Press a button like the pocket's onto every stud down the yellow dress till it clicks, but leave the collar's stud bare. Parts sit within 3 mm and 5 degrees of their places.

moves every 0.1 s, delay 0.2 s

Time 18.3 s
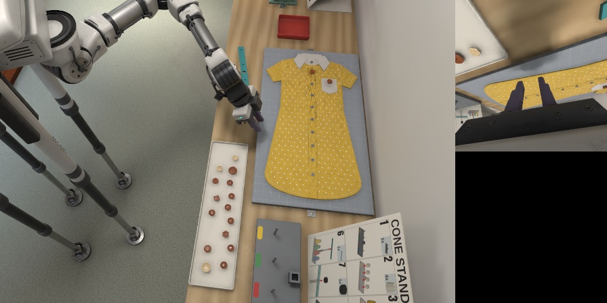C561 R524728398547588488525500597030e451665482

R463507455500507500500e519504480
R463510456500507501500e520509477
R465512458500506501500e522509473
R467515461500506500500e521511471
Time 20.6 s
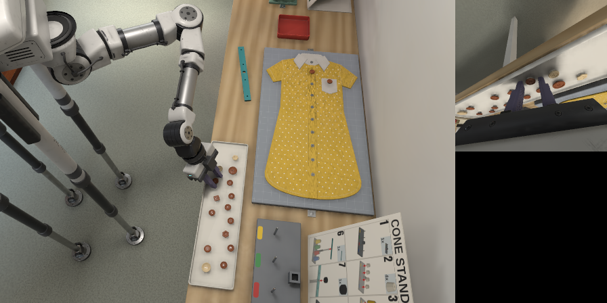C561 R492744358543588479544500590030e468677458

hold
hold
R502496502e499495503
R506486506500498500500e498488506
R512477514500496500500e494483514
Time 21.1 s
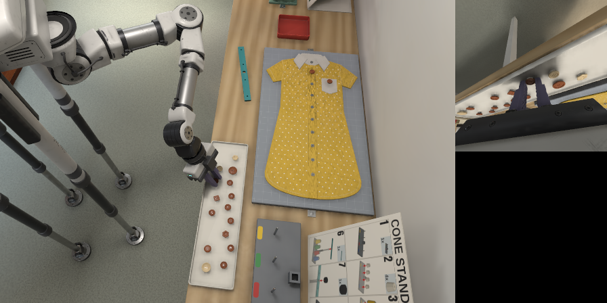C561 R492744358543588479544500590018e468677458

R522476525500495500500e488483522
R531479533500495500500
R535484537500494500500
R536488539500494500500e481489526
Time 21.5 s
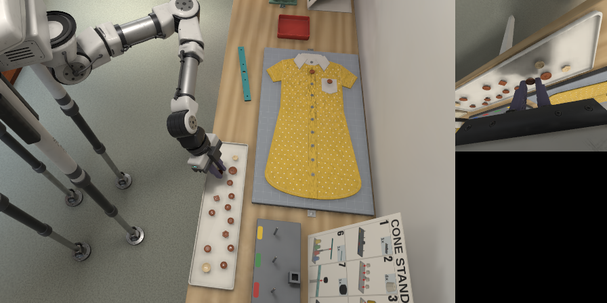C561 R497736364544588481540500592018e466671464

R536491539500494500500e482490523
R536494539500494500500e484494519
R536496539500494499500e485497517
R537496540500494499500e487499514
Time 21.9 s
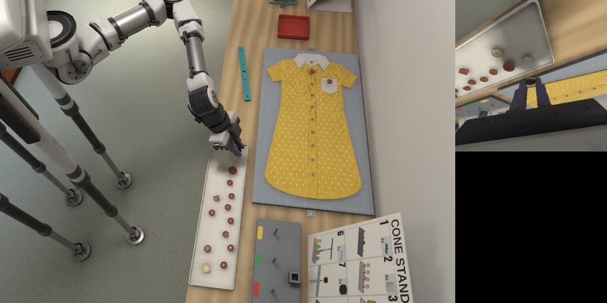C561 R512730380545588485532500595018e458667474

R537497540500494500500e490499510
R537498540500494500500e492500508
R536500539500494500500e494501506
R536500539500494500500e496502504
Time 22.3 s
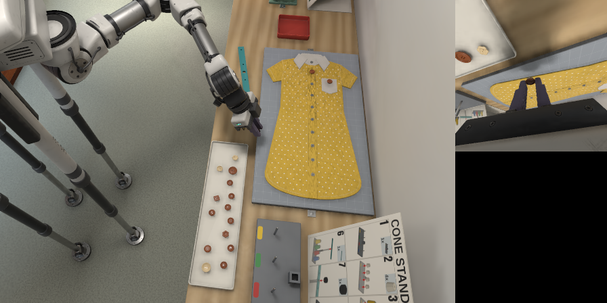C561 R527729397547588489524500597018e453666480

R536501539500494499500e498503502
R537501540500494499500e499504501
R537502540500494500500e502504498
R536503539500494500500e506507495
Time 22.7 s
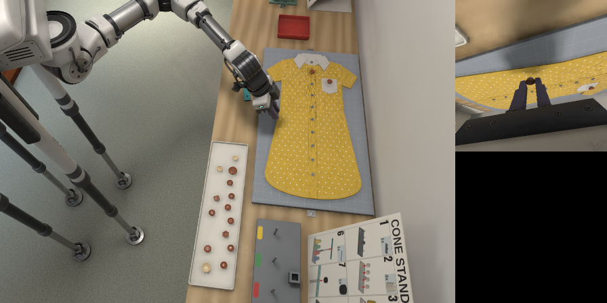C561 R542729414548588492515501599018e451667482

R536503539501494499500e507507494
R536505540501494499500e508506492
R536507540500494500500e510508489
R536506538500495500500e512509486
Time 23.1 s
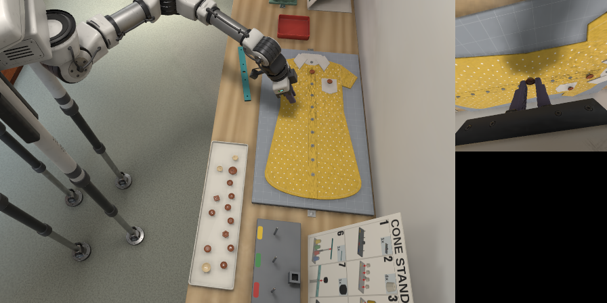C561 R558730431548588496507500600018e453669480

R533507536500495499500e515509484
R528508531501495499500
R522507523501496499500
R514506514
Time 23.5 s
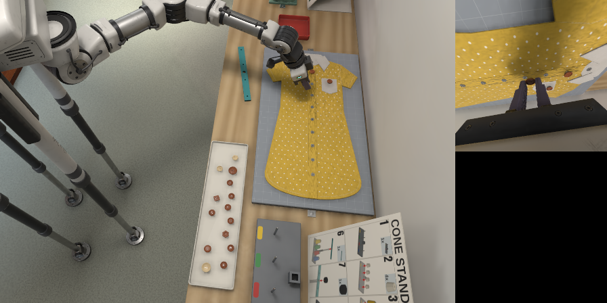C561 R572733448548588500499501600018e458673474

R506503506500499500500
R502500501
hold
R500500500
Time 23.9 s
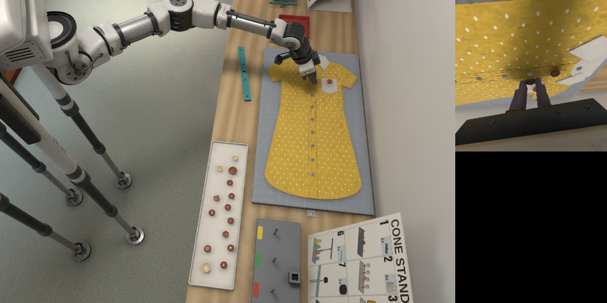C561 R578735455548588502495500600018e462676469

R500502500
R500504500
R500507500
R500508500
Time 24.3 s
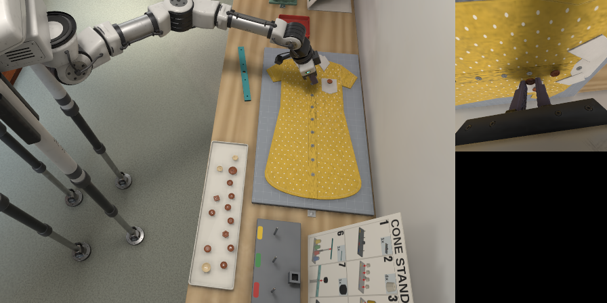C561 R579735455548588502495500600018e462676469

R500508500
hold
hold
hold
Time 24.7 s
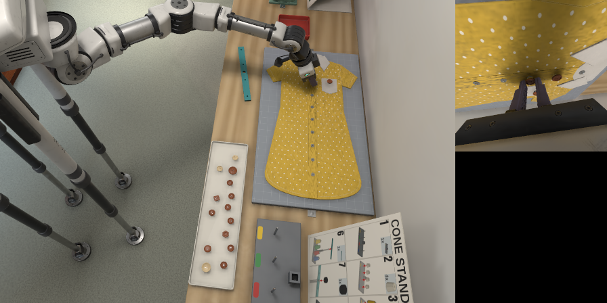C561 R579738455548588502495500600018e462677469

R500503500
R500506500
R500507500
hold
R500502500
R500499500
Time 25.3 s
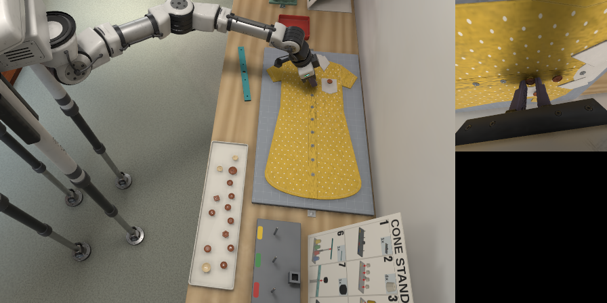C561 R579739455549587502495500600018e462678469

R500498500
hold
hold
R500497500500500500512
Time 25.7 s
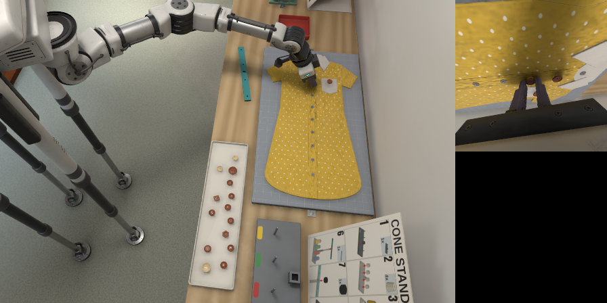C561 R579739455548588502495500600018e462678469

hold
hold
hold
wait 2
R496497496500501500500
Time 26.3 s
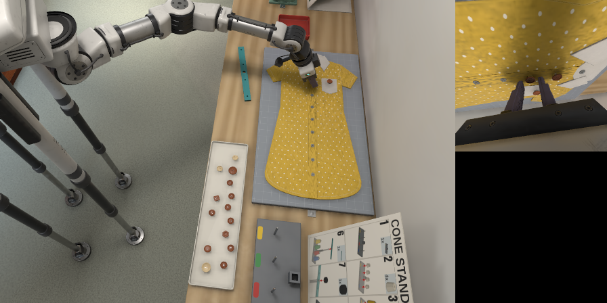C561 R579738455548588502495500600030e462678468

R491488489500502500500e493489509
R483480479500504500500e490485514
R474481467500505500500e487483517
R468486460500506500500
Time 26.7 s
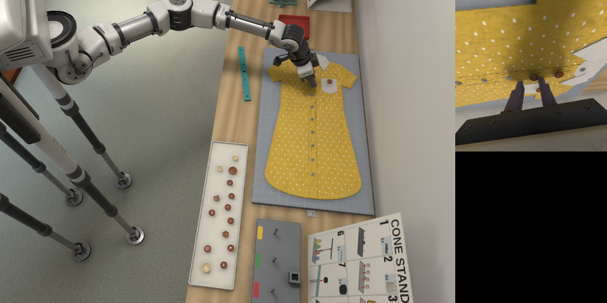C561 R576734452548588501497500600030e461676470

R466489457500506500500
R465493456500506500500
R466495455500506500500e493491507
R466497455499506501500e497491503
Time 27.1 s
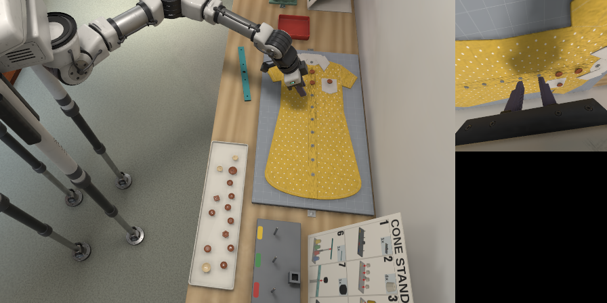C561 R563728435549587498505500600030e455670477

R465498455499506501500e499493501
R464500455500506500500e500497500
R465500455500506500500e501497499
R465502456500506500500e505498494
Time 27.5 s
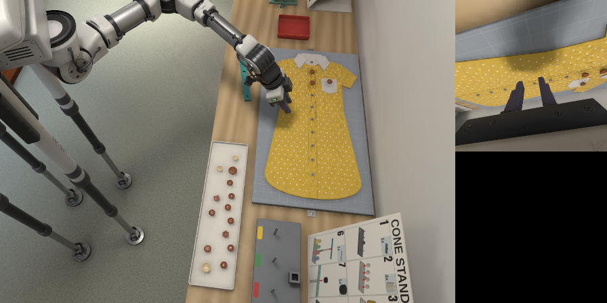C561 R549727416549587493514500599030e453666479

R466502456500506500500e507498492
R466503456499507501500e509500490
R466503456499507500500e510501489
R465506456500506500500e513504485
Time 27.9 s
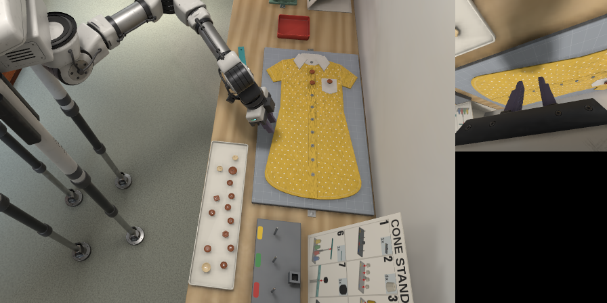C561 R534728397549587489522500597030e455665477

R465508456500506500500e514503483
R466509456500506500500
R466511457500506500500
R467512459500506500500
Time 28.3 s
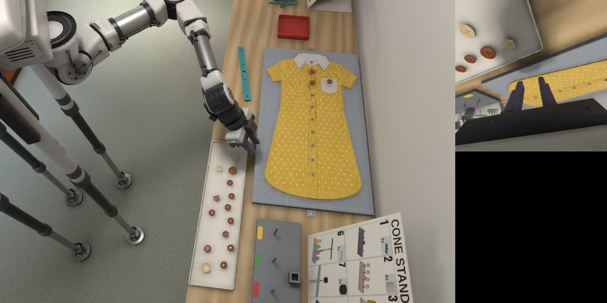C561 R520731378547587484531500595030e460666472

R470515462500505500500e516510476
R476515469500505500500
R482514478
R490510487499502500500
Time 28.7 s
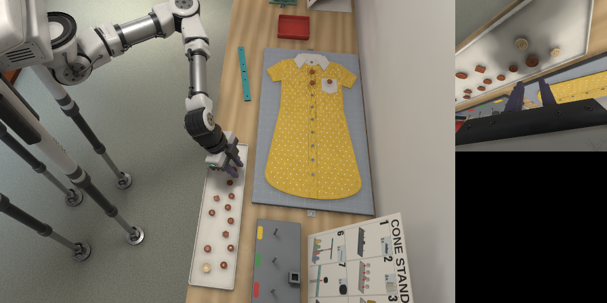C561 R507736361546587481539500592030e467670461

R496505494
R499501499
hold
hold
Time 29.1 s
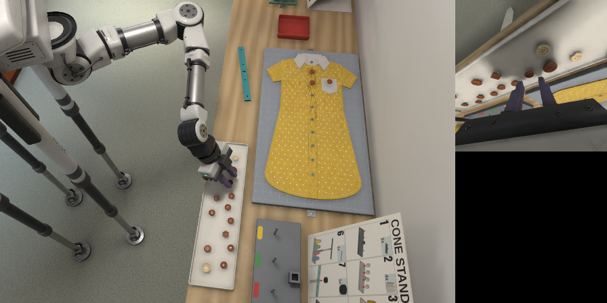C561 R503740356546586479541500591030e470674457

R500505500
R500510500e501501497
R500512500e501502497
R500509500e500504499
Re500503499
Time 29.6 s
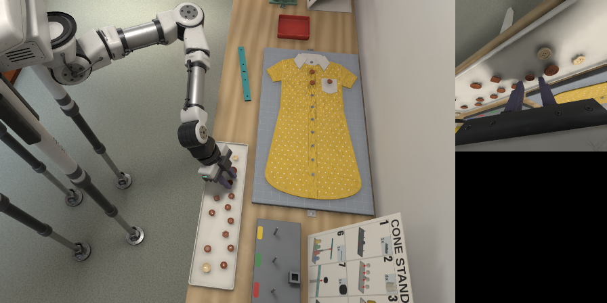C561 R503742356546586479541500591030e470674457

hold
hold
R500500500
R500500500500500501470
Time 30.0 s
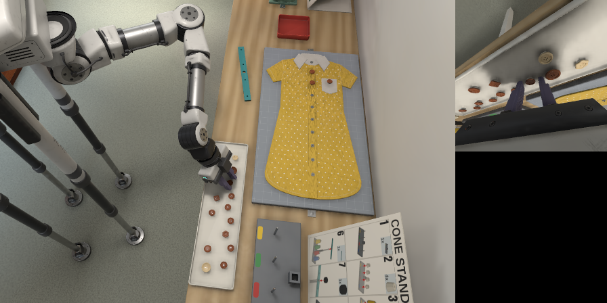C561 R503744356546586479541500591030e470675456

hold
hold
hold
hold
hold
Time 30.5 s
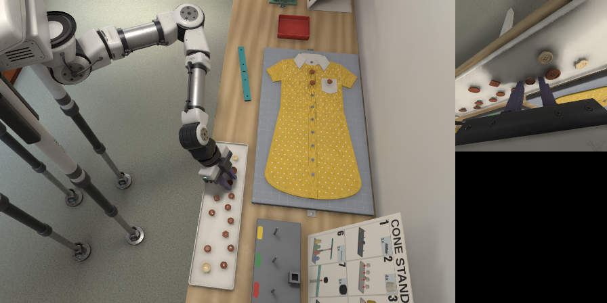C561 R503744356545587479541501591029e470675456

R501498501
R504488505500499499500
R510478511500497499500
R520474523501495500500
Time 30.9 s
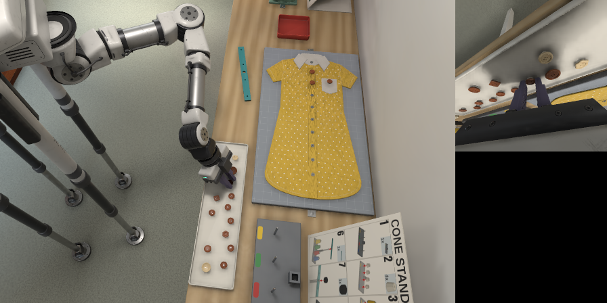C561 R503744356545587479541501591018e470675456

R530476534501495501500
R535482539500494500500
R537487541500494500500e485489522
R537491542500494500500e485489521
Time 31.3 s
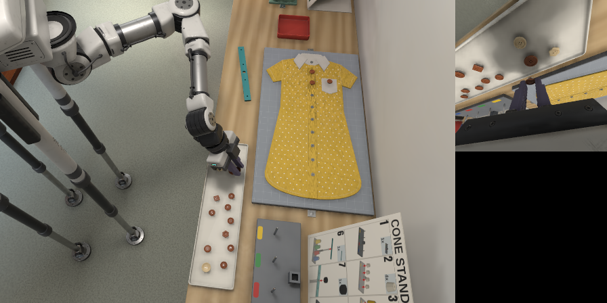C561 R511734365546587482536500593018e466670463

R538493542500494500500e487493517
R538496542500494499500e488497515
R538498543500494499500e490500512
R538499543500494500500e491502511
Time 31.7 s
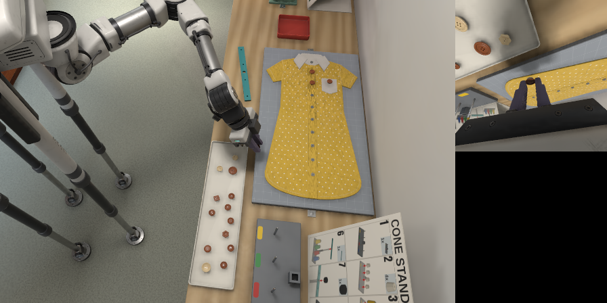C561 R526729383548587486527500596018e460666472

R538499542500494500500e495502506
R537501541500494500500e497502503
R538502543500494500500e498504503
R538502543500494499500e501507500
